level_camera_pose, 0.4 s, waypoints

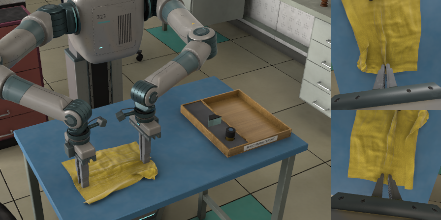R -242 1029 1185, 0 100 0, 54 0 -84, 15. L -49 1029 1309, 0 100 0, -54 0 84, 6. Base. Camera 1893, 1 54 84, 100 -2 0
R439757546500600500554500416015 L488757577500600500446500584006 B500500500

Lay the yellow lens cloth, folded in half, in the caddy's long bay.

R439758546500600500554500416000 L488758577500600500446500584000
